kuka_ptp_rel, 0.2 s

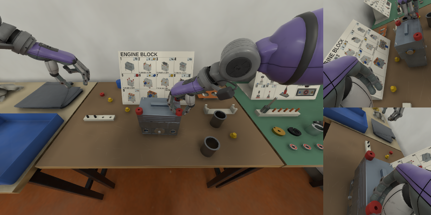R joints 152 47 -123 121 100 -35 7, 454 -65 978, 0 -1 -100, 47 88 0, 19, tips 14 29 124, 24 62 124, 6 64 125, -10 41 57. L joints 128 67 -83 83 117 -77 -44, 536 322 1042, -1 0 -100, -50 86 0, 38, tips 15 -21 124, 23 -73 126, 7 -74 125, -10 -40 66. Torso joints 382. Base. Head 0 45. Camera 182 0 1264, 71 0 -71, 0 -100 0

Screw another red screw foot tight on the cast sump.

R: PTP_REL {A1 -1.34, A2 -0.17, A3 3.09, A4 4.71, A5 -18.42, A6 -7.01, A7 29.85}
R: GRIP(4.3)
R: SET_thumb({thumb_x -0.3, thumb_y -0.3, thumb_z 1.0})
R: SET_index({index_x 0.0, index_y 0.9, index_z 0.9})
R: SET_middle({middle_x -0.7, middle_y 1.1, middle_z 0.1})
L: PTP_REL {A1 -0.03, A2 0.00, A3 -0.02, A4 0.04, A5 -0.02, A6 0.05, A7 0.02}
